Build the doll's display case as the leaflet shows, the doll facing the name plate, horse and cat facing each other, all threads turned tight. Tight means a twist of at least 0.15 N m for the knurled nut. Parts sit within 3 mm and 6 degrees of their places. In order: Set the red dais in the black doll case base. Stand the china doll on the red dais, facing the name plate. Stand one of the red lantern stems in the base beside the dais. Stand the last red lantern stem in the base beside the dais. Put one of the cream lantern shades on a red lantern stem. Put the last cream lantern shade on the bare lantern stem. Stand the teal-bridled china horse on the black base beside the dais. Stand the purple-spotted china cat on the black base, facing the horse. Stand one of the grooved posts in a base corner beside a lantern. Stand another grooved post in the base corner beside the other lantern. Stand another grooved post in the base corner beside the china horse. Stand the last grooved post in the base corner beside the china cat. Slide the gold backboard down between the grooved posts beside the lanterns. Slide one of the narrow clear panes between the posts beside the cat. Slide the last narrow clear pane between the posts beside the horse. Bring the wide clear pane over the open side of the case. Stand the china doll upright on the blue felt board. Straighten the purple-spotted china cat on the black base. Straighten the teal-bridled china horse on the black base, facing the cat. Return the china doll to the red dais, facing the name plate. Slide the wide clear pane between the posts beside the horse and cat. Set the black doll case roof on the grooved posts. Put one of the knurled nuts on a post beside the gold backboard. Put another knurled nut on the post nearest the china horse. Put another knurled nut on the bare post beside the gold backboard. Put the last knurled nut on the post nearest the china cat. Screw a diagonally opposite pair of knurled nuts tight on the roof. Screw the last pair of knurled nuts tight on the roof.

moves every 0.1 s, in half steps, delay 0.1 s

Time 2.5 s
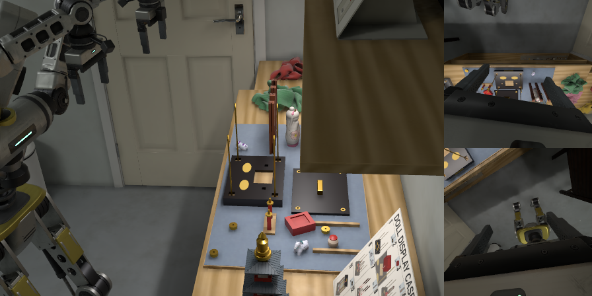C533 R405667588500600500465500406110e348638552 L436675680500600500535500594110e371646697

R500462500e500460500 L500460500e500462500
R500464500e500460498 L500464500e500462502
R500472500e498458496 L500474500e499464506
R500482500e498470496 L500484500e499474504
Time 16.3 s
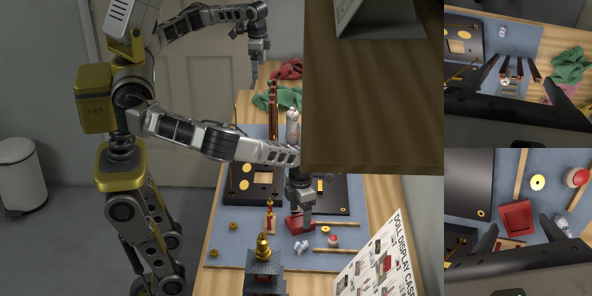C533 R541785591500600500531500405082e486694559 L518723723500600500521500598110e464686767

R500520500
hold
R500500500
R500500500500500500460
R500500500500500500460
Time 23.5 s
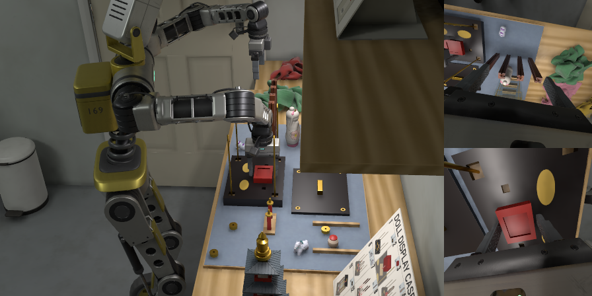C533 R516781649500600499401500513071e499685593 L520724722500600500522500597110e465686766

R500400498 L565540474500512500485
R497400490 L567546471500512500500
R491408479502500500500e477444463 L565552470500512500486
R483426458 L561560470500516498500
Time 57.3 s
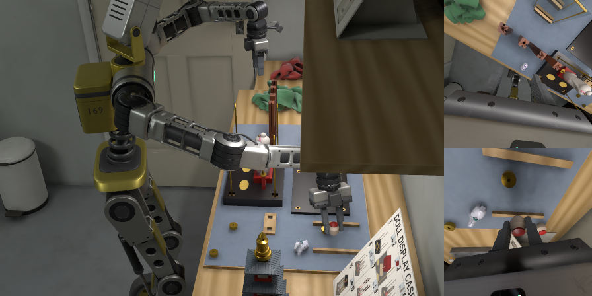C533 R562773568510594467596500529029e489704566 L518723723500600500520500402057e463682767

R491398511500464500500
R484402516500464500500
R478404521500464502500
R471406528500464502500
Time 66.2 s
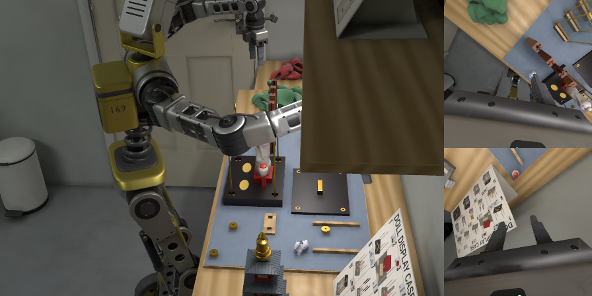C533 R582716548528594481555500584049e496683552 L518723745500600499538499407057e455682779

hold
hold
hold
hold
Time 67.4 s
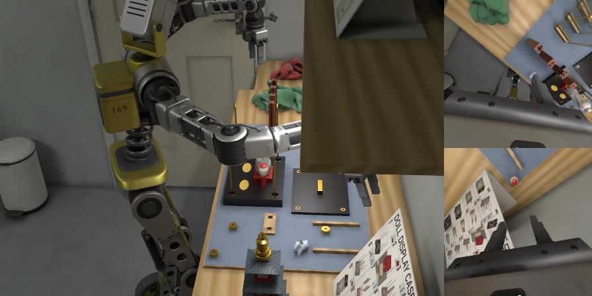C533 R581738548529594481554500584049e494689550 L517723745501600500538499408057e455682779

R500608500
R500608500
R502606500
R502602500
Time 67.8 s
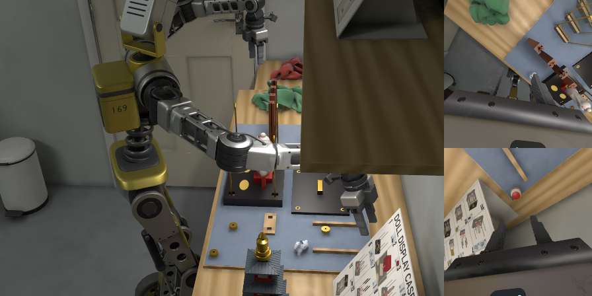C533 R581765548529594481554500584049e496697552 L517723745501600500538499408057e455682779

R502590500e519522520
R502572500
R502540502
hold
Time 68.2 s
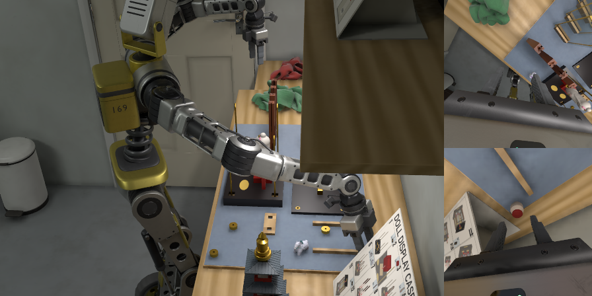C533 R582781548529594481554500584049e499702555 L518723745501600500538500408057e455682779

hold
hold
hold
hold
R500520500
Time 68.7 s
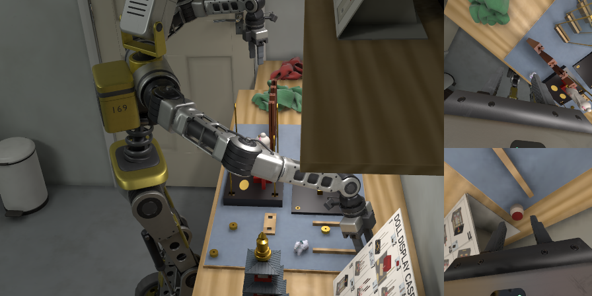C533 R582781548529594481554500584049e499702555 L517723745501600500538500408057e455682779

R502540500
R502546502
R500540502
R498524500
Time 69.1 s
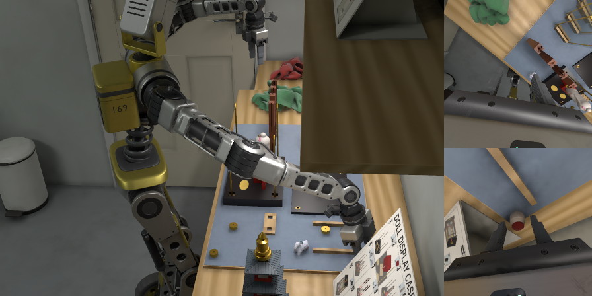C533 R582789548529594481554500584049e501705558 L518723745500600500538500408057e455682779

R500508498
hold
R500500502500500500496
hold
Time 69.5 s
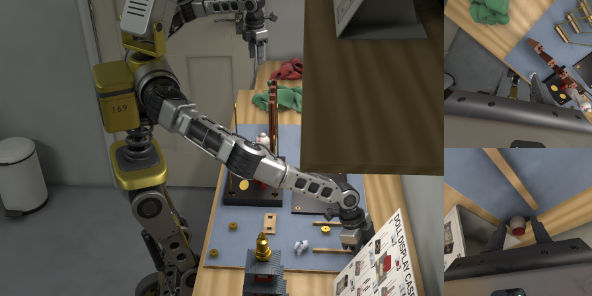C533 R582791548529594481554500584046e502707559 L517723745501600500538499408057e455682779

R500500500500500500496
hold
R500500500500500500496
hold
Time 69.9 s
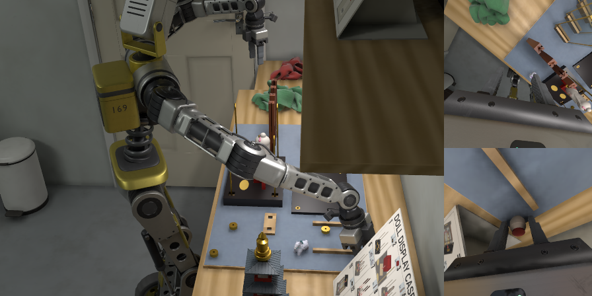C533 R582791548529594481554500584037e502707559 L517723745501600500538500408057e455682779

R500500500500500500496
hold
R500500500500500500496
hold
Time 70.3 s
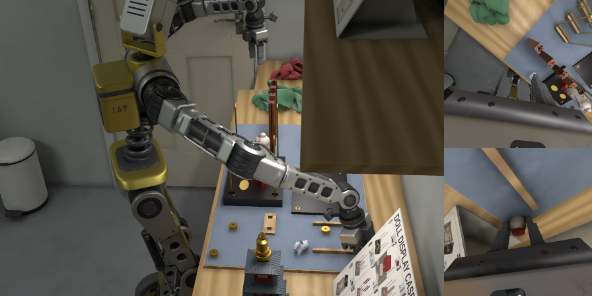C533 R582791548529594481554500584029e502707559 L517723745501600500538500408057e455682779

R500500500500500500496
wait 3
R498468502
R497436508
R489422528
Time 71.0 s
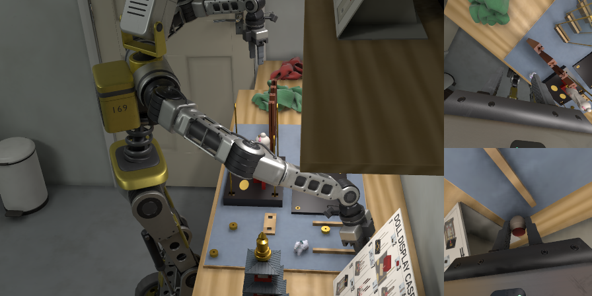C533 R582786548529594481554500584029e501705558 L518723745500600500538500408057e455682779

R482424549500502500500
R474430564500504502500
R469436574
R466444581500502502500
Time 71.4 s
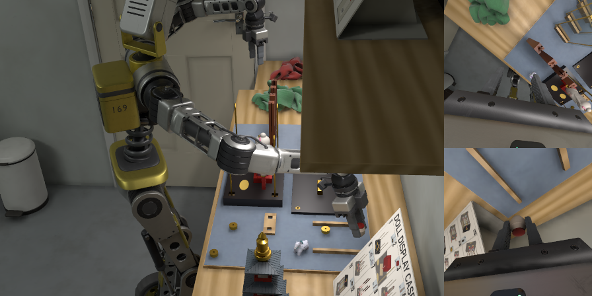C533 R577770560528594481556500583029e496698552 L517723745500600500538500408057e455682779

R464450583502504500500
R462454585
R461458588500502502500
R459460588501502504500
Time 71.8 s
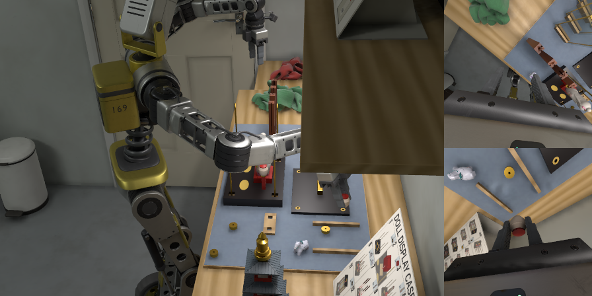C533 R569758578528594481557499582029e494695550 L517723745500600500538500408057e455682779

R457462588e520484514
R456464586502502502500
R454464586
R454466586
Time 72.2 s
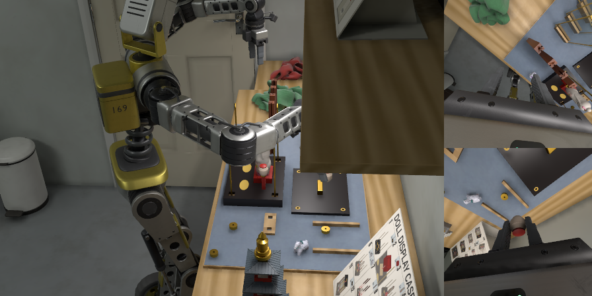C533 R559750598527594481559500581029e498692553 L517723745500600500538500408057e455682779

R453468589501500504500
R451470589502502504500
R450470587
R450474585e539482554
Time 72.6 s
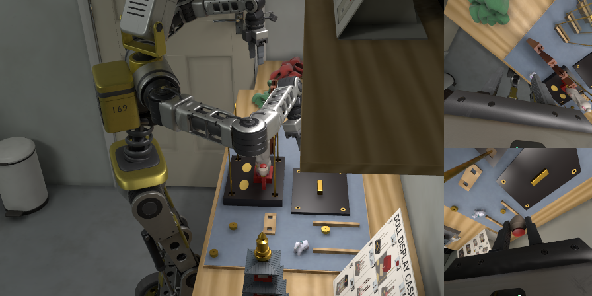C533 R549743617525595482559500580029e505690560 L517723745500600500538500408057e455682779

R450476587500502502500
R449478589
R447482589502502502500
R447488587502502502500e534488578
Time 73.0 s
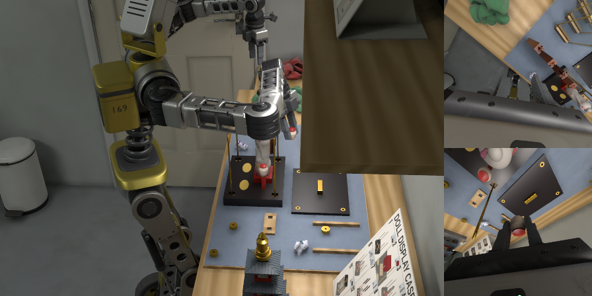C533 R536737640525595482560500580029e516687578 L517723745500600500538500408057e455682779

R447494587500504502500e529472587
R450508585498506500500e524472594
R454522580498508498500e518482593
R462540565499508496500e511492583
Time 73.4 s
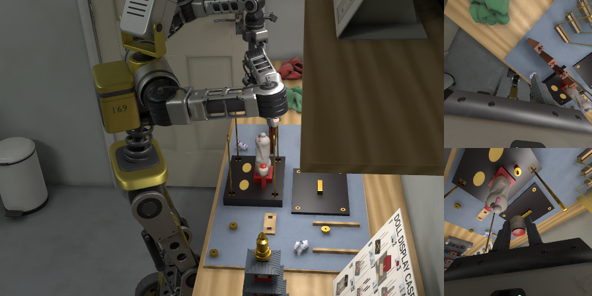C533 R526738656524595480563501578029e521683593 L517723745500600500538500408057e455682779

R472556546498508496500e507508568
R485574526498506498500
R495586511500504498500
R498582502
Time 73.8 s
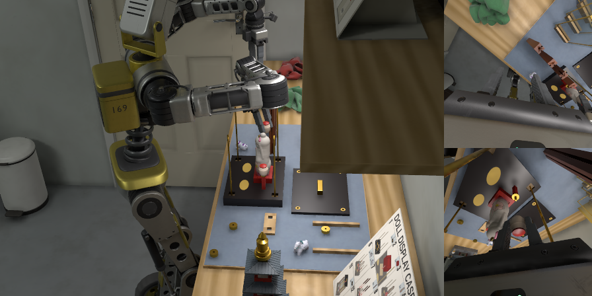C533 R521752665525594476567501574029e522685608 L517723745501600500538500408057e455682779

R498568500
R500538500
hold
R500500500
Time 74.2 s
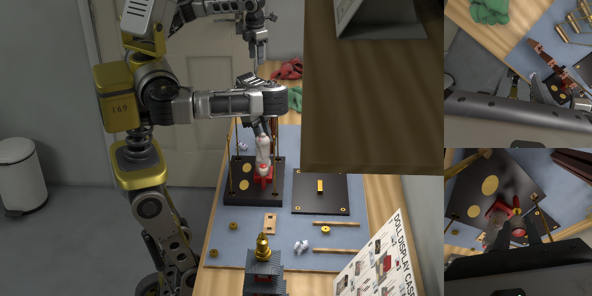C533 R521763665525594477568500574029e523693610 L517723745501600500538500408057e455682779

hold
R500502500
R500512500
R500522502
R500526502
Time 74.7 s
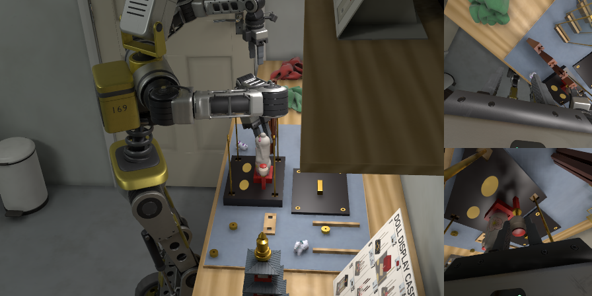C533 R521766665525594477568500574029e523694611 L517723745501600500538500408057e455682779

R500524500
R500516500
hold
hold
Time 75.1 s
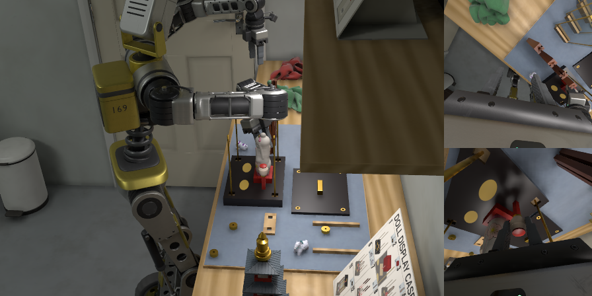C533 R521769665525594477568500574029e523696611 L517723745501600500538499408057e455682779

R500502500500500500511
hold
hold
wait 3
R500466500
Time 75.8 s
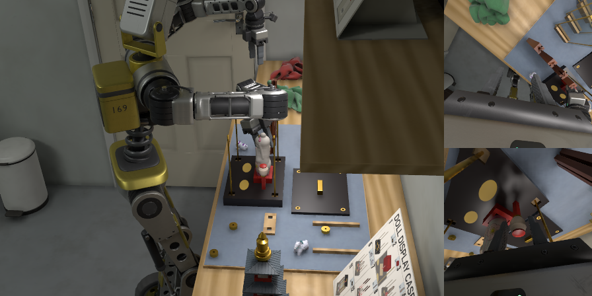C533 R521770665525594477568500574040e523696611 L517723745501600500538500408057e455682779

R500432500
R500410500
R500402498
R503400492500494502500e495440478
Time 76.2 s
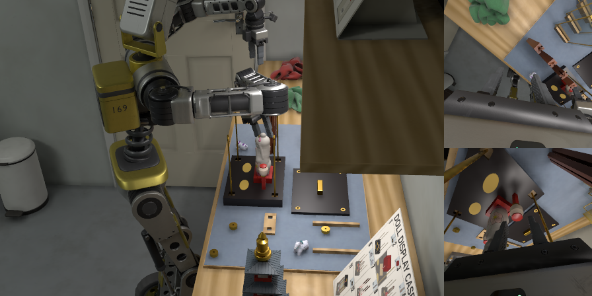C533 R521757665525594477568500574040e523690610 L517723745501600500538499408057e455682779

R508404483502486504500
R516414466502478504500
R523430445502474504500
R529450428503470506500
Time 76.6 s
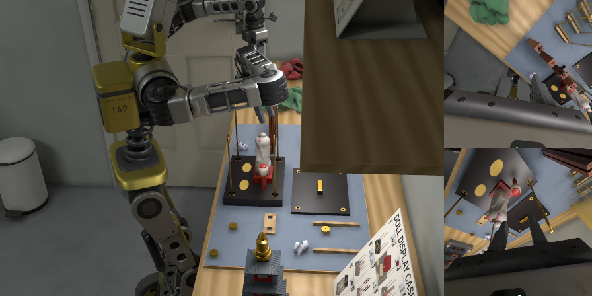C533 R522736661526595481560500580040e521678601 L517723745501600500538499408057e455682779

R532466415503466508500
R533478409503466510500
R530486405503466510500
R528494402503464508500
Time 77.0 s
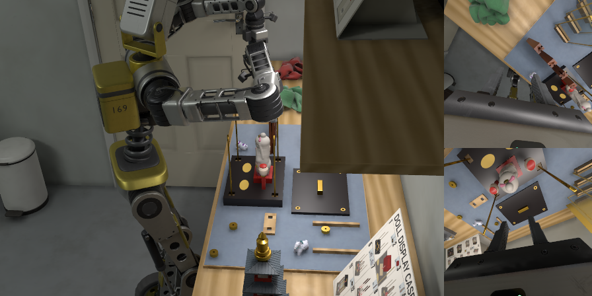C533 R529727643524597490538500592040e514678577 L517723745501600500538499408057e455682779

R526500402501464508500
R524506400499466508500
R522512401501466508500
R518520401501464508500
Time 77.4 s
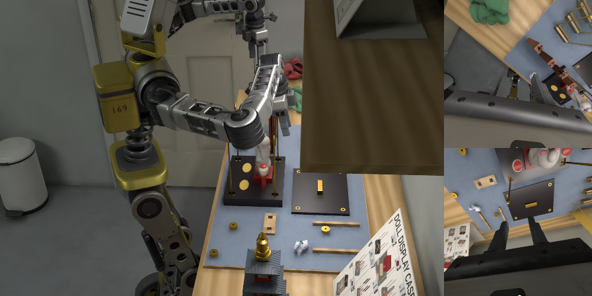C533 R535727621519598498513500599040e500684556 L517723745501600500538499408057e455682779

R514526402499464508500
R512532404497464508500
R510540406497464508500
R509548408497464508500
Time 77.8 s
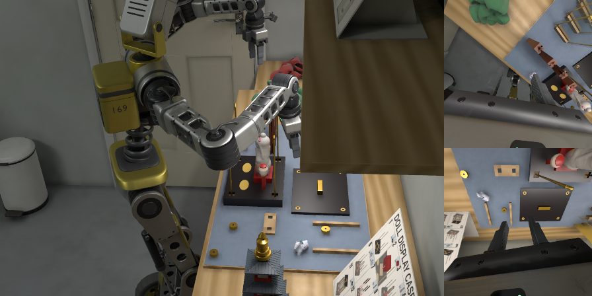C533 R538732599513599502486499599040e485689544 L517723745501600500538499408057e455682779

R507554412497464506500
R506564419497466506500
R503574427497468506500
R502582439497468504500
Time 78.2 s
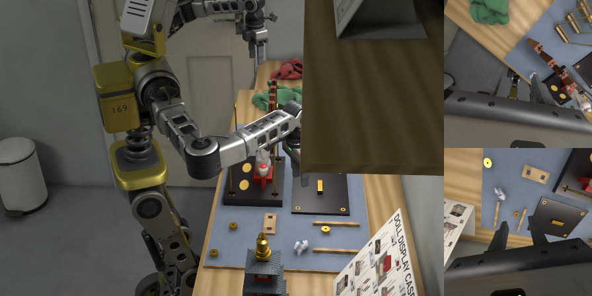C533 R540745580506600503460499592040e476691539 L517723745501600500538499408057e455682779

R502590451495470505500
R502596466497476504500
R501596478496480502500
R500584488498486500500
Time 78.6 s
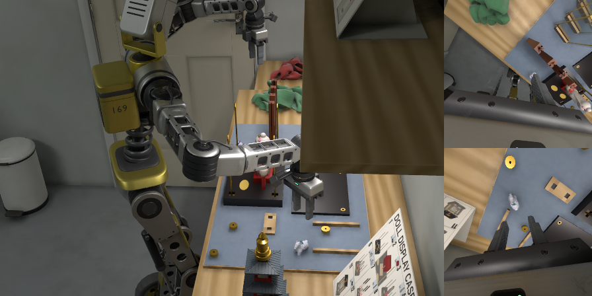C533 R540765569501600501441499581040e475693539 L517723745501600500538499408057e455682779

R499568496498492500500
R498538498
R500510500500498500500
hold
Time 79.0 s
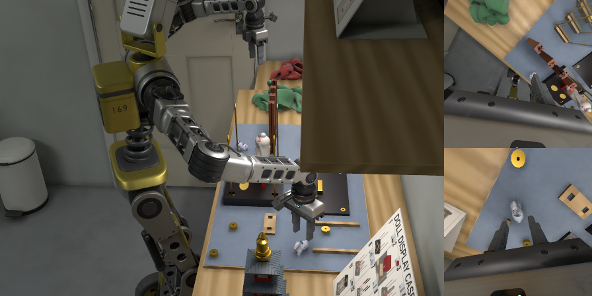C533 R540779567500600500436500576040e479695541 L518723745501600500538500408057e455682779

hold
hold
hold
R500520502
R502540502
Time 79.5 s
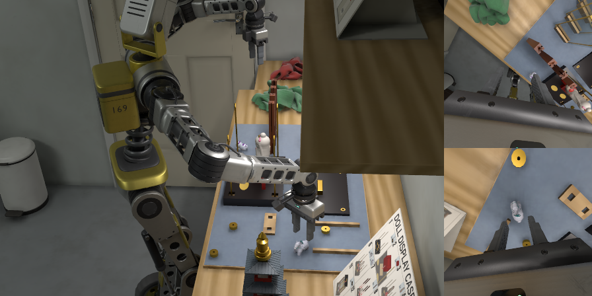C533 R540779567500600500435500576040e479695541 L517723745501600500538500408057e455682779

R502548500
R500542500
R500524500
hold
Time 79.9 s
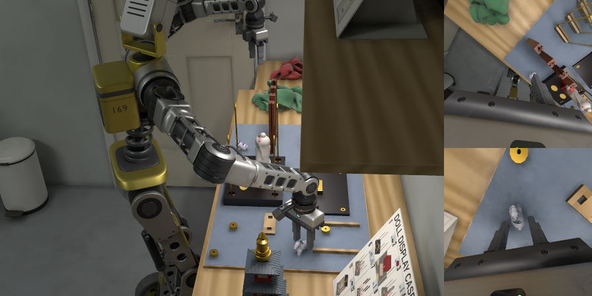C533 R540789567500600500435500576040e483698543 L517723745501600500538500408057e455682779

hold
R500500500500500500496
hold
R500500500500500500496
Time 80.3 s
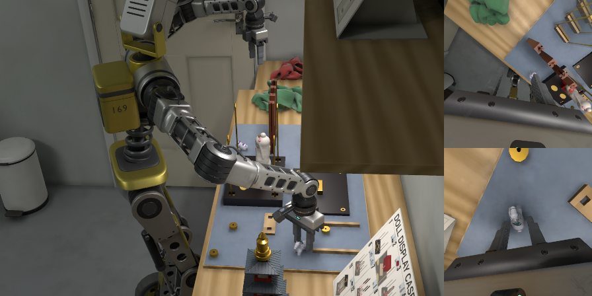C533 R540789567500600500435500576036e483698543 L517723745501600500538500408057e455682779

hold
R500500500500500500496
hold
R500500500500500500496
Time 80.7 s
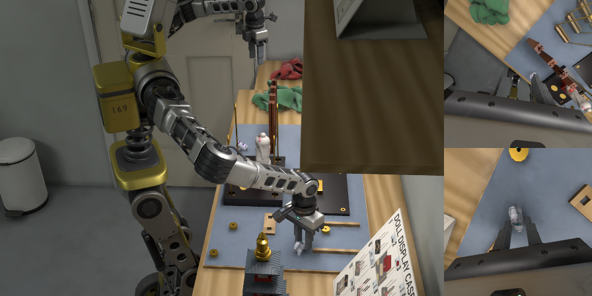C533 R540789567500600500435500576028e483698543 L517723745501600500538500408057e455682779

hold
R500500500500500500496
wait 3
R501470504500494500500
R502438512500486500500
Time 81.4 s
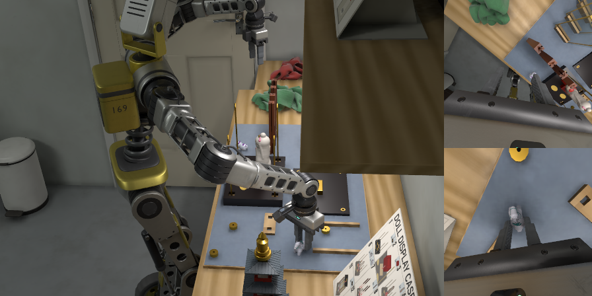C533 R540789567500600500435500576025e483698543 L517723745500600500538500408057e455682779

R504420532500480500500
R507418556500476500500
R507422572500478500500
R506428582500482502500
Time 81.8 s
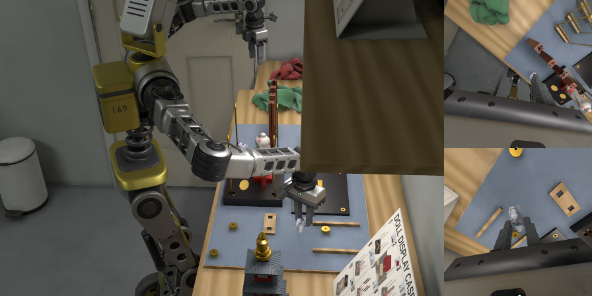C533 R541771576501600500424500565025e481695542 L517723745500600500538500408057e455682779

R505432586500484502500
R505436590500486500500
R501440591500488500500e548486528
R497442591500488500500
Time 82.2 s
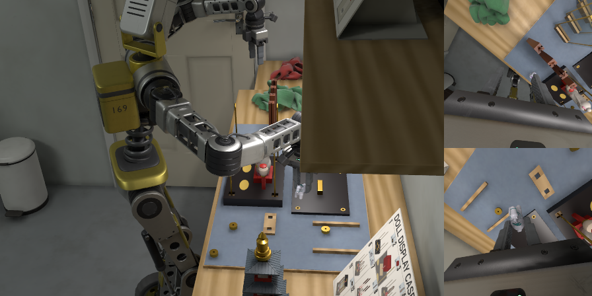C533 R543756595500600500417500555025e488694546 L517723745500600500538500408057e455682779

R494442594502488500500
R488444594502490500500
R480448593502490500500
R471450592502488500500
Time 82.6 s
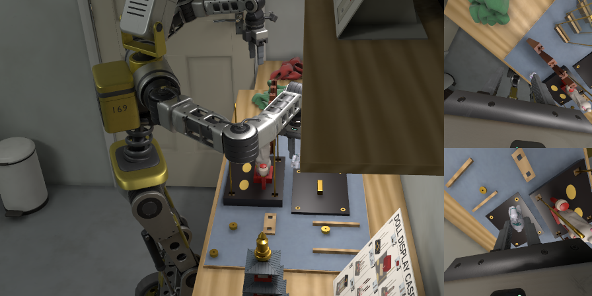C533 R540744616501600501412500548025e499691554 L517723745501600500538500408057e455682779

R463452591502488500500
R455458590502488500500
R445466588502488500500e535474552
R436474585502486500500e533476554
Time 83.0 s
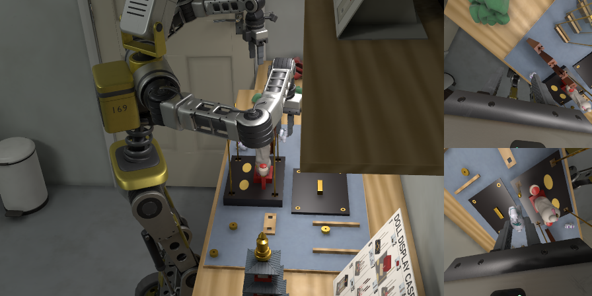C533 R531734637501600502408500539025e509688565 L517723745500600500538500408057e455682779

R430486581502484500500
R425502578502484500500
R428526572500482502500
R434546567498480502500
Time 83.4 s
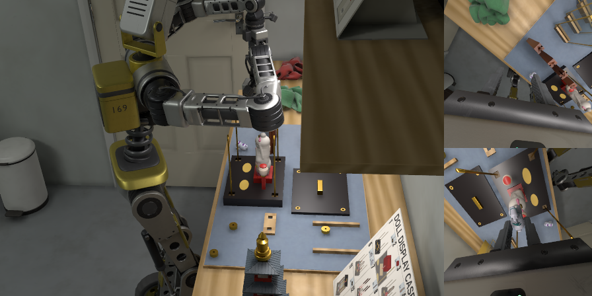C533 R516732654502600503404501528025e516684579 L517723745501600500538500408057e455682779

R444568555498482502500
R457586542498484500500
R475600525498488500500e509544537 Le500502500
R489606511
